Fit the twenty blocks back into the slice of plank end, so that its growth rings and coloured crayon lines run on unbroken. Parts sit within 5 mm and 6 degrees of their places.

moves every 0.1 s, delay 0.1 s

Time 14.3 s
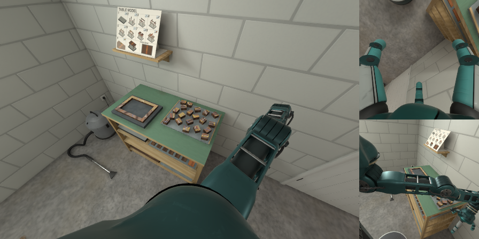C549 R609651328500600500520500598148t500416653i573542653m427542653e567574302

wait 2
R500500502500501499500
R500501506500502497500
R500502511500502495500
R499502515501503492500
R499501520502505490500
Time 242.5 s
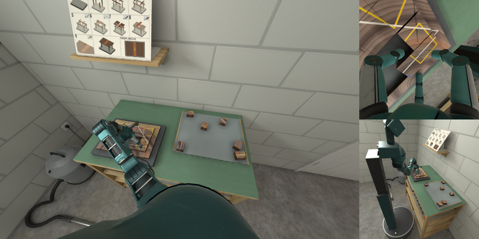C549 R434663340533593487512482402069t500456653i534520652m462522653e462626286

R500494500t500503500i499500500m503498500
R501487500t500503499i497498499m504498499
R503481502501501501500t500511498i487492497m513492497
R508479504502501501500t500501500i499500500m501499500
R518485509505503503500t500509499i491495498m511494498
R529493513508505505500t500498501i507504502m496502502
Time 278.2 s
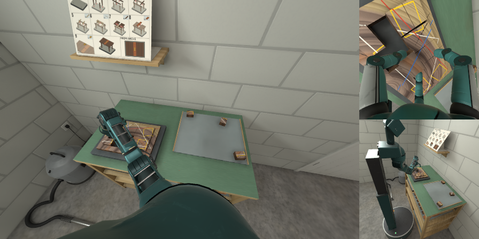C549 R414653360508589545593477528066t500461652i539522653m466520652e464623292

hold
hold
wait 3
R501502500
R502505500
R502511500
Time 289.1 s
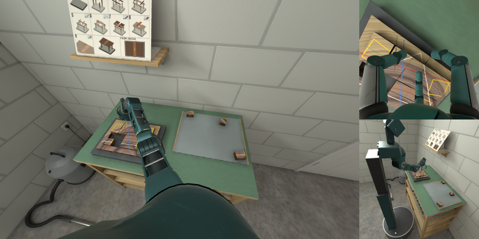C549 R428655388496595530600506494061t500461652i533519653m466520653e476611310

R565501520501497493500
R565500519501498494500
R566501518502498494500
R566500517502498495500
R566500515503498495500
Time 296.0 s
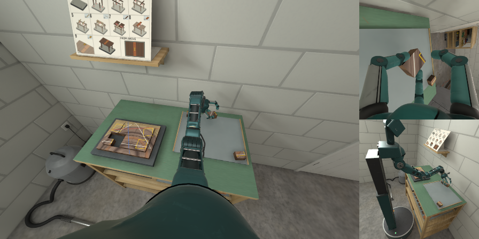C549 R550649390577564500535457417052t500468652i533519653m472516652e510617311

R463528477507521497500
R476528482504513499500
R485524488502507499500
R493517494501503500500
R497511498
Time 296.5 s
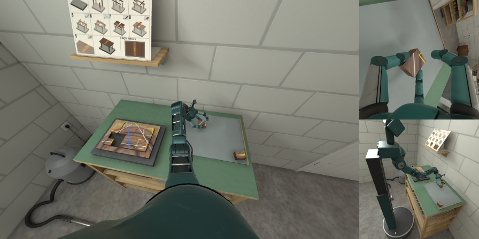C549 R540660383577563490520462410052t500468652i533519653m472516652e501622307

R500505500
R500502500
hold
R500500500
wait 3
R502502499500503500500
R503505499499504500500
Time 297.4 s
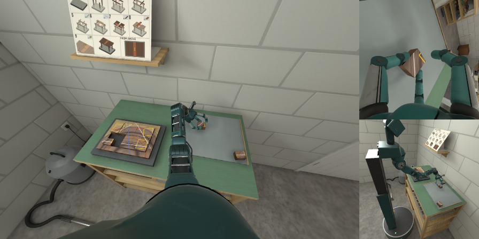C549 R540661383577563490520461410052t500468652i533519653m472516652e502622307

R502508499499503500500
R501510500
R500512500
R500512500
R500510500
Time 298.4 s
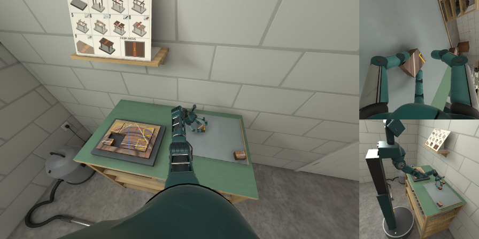C549 R541669383577563487516461410052t500468652i533519653m472516652e502620309

hold
Rt500488500m490506500
Rt500485500m491505500
Rt500485500m490506500
Rt500494500m493504500
Rt500502500m498501500
Rt500504501
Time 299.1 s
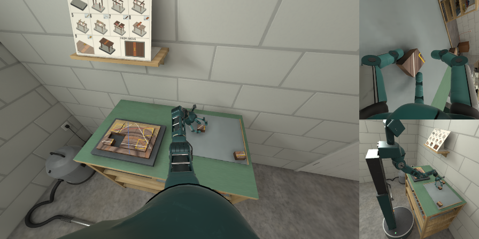C549 R541669383577563487516461410070t500453652i533519653m462522652e502620309

Rt500504501m501499500
hold
hold
hold
R500494499t500498500i505503500m499501500
R500486500t500497500i506504500m498501500
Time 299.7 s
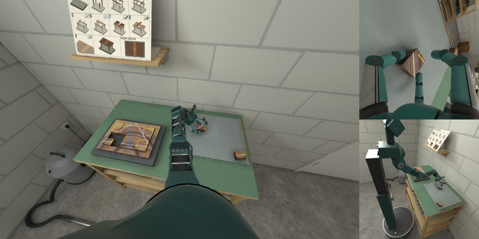C549 R541668383577563487516461410067t500457653i534520653m463522652e502620309

R500477500t500497500
R501472501500499501500
R502472502497496503500
R504474504494490505500
R506480507490482508500
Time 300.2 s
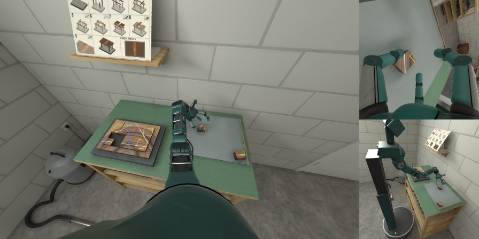C549 R542654384574566491527457414074t500455653i539523653m461523652e503620309

R507487508487474512500
R508492509486465514500
R506496508488459514500
R504499506492455514500
R503501503496454513500
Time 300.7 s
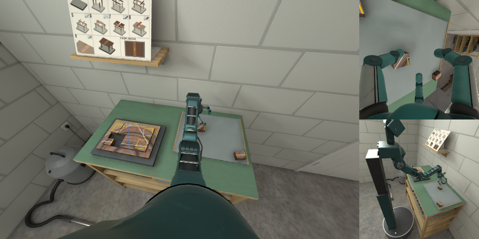C549 R544652388557580516577455454074t500455653i539523653m461523652e514619309

R502503500500454512500
R500506497503455511500
R499509493505461510500
R499513491506468508500
R498516492505478506500
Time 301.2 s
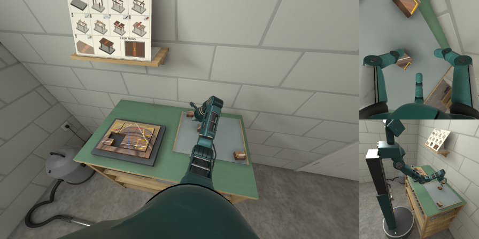C549 R542656387515584552593471521074t500455653i539523653m461523652e526622303

R498517493503486504500
R499515496
R500511499
R500506500500500500500
hold
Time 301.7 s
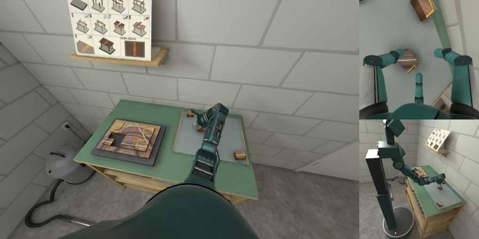C549 R542661386508584554592473528074t500455653i539523653m461523652e528624301

hold
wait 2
R501507501
R501514502500500499500
R501517502
R500514501
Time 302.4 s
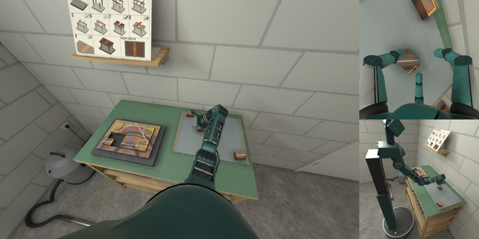C549 R542665386509584554592472528074t500455653i539523653m461523652e528624300

R500509500
R500505500
R500502500
hold
hold
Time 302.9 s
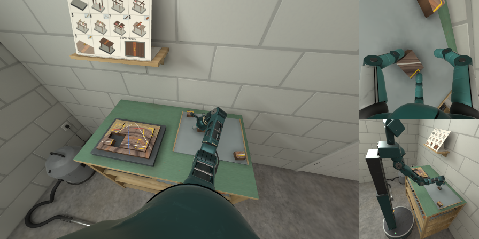C549 R542669386509584554592472528074t500455653i539523653m461523652e528625300

Rt500507500m506497500
hold
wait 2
Rt500503500m504497500
Rt500505499m506496500
Rt500506499m508496500
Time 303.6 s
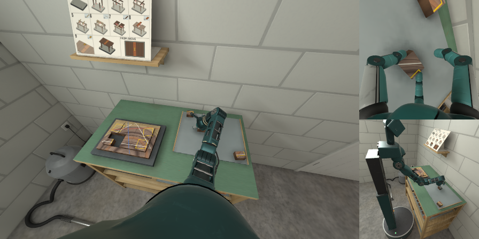C549 R542669386509584554592472528067t500460653i539523653m465520653e528625300

Rt500507498m509495499
Rt500507498m509495498
Rt500508498m509495497
hold
hold
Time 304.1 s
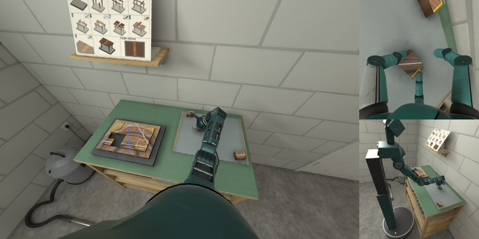C549 R542669386509584554592472528066t500461652i539523653m466520653e528625300

R500493500
R500485500
R500476500
R498472501
R491473504499500500500
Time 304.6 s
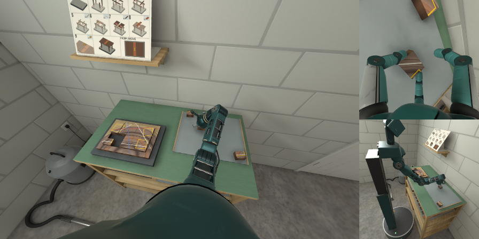C549 R542659387509584554592472528066t500461652i539523653m466520653e528623301

R481477507
R467479511498499500500
R456480513497498501500
R444481514496499501500
R437484511495499500500
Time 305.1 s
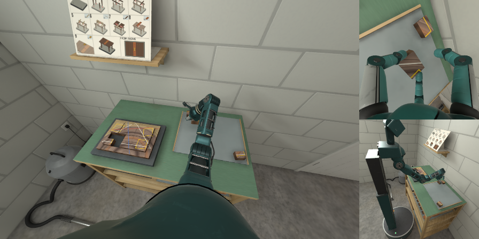C549 R521649392507586550592475531066t500461652i539523653m466520653e520619308

R432488508495500499500
R431492503495500499500
R431495500495500499500
R431498496495501499500
R431500493495501499500
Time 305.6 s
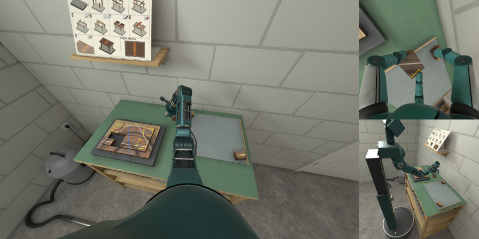C549 R489646393510590542591475533066t500461652i539523653m466520653e502615313

R431501491496501499500
R432501489497501499500
R432502487499502499500
R432502485500502499500
R433502484501501499500
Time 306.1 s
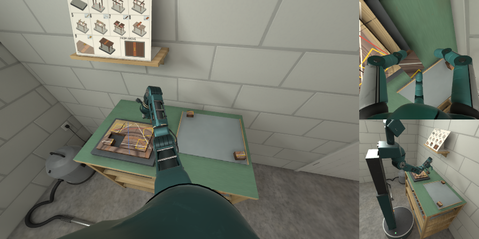C549 R454647387513592538592474531066t500461652i539523653m466520653e482612312

R433502482502501499500
R433502480503501500500
R433502478504501501500
R435501477505501501500
R436501475507500502500
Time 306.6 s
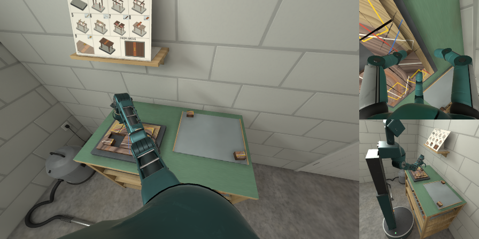C549 R417648376515589543592472527066t500461652i539523653m466520653e464609305

R438501473507500502500
R445502474507499503500
R454502478506499503500
R467504483505499502500
R478506489504499502500
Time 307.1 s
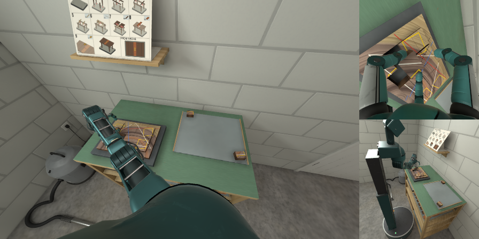C549 R394649366512585552593472525066t500461652i539523653m466520653e451607295

R490508494
R497508498
R500504500
hold
hold
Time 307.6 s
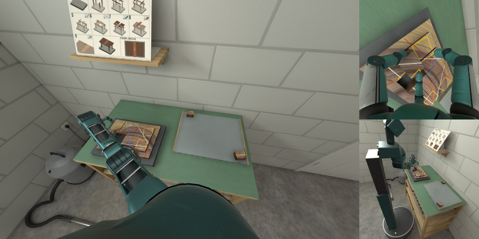C549 R391652364510584553593473525066t500461652i539523653m466520653e450608294

hold
hold
R500500500
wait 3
R501502500
R502505501500499499500
R502510501
R500514500
R500518499
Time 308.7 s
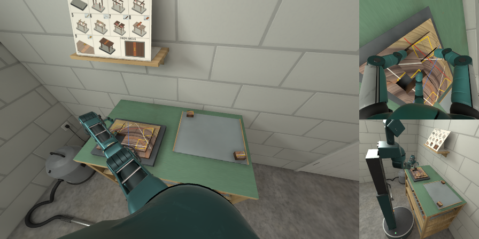C549 R392655365510584554592472526066t500461652i539523653m466520653e450609294

R500517499
R500513500
R499508501
R498504501
R497501501
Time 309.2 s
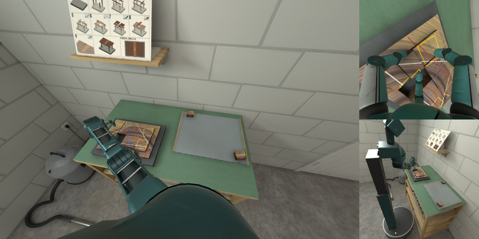C549 R391662365511584554592472526066t500461652i539523653m466520653e450608294

R498500500
hold
hold
Rt500483499m488507500
Rt500481500
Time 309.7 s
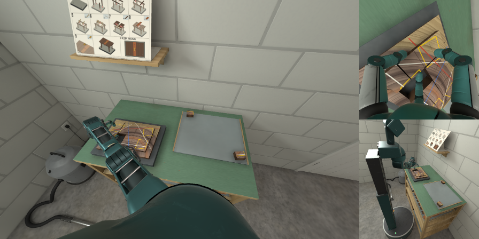C549 R391662365510584554592472526068t500460652i539523653m464521653e450608294

Rt500480499m486508500
Rt500492500m493504500
Rt500499500m501500500
Rt500508501m504498500
Rt500514501m504497500
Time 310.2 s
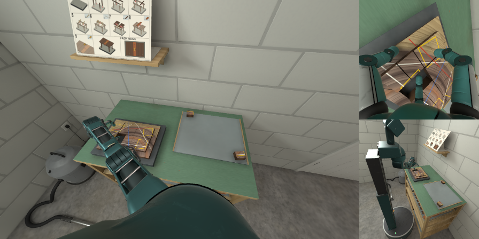C549 R390662365510584554593473526084t500447652i539523653m455526653e450608294

Rt500518500
Rt500516499
Rt500503500
Rt500492500
Rt500488500
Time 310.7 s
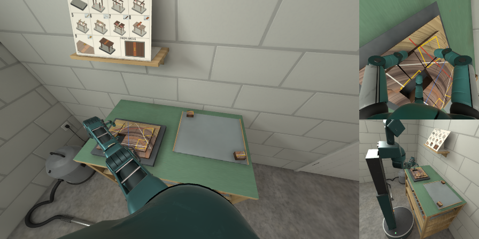C549 R391662365510584553592472526074t500459652i539523653m456525653e450608294

R500499500t500502500i497499500m502499499
R500493500t500505500i496497500m507496499
R501486500t500505500m510495500
R504480501499501500500t500502500i497498500m503498500
R509479502497502500500t500511498i487492497m511494498
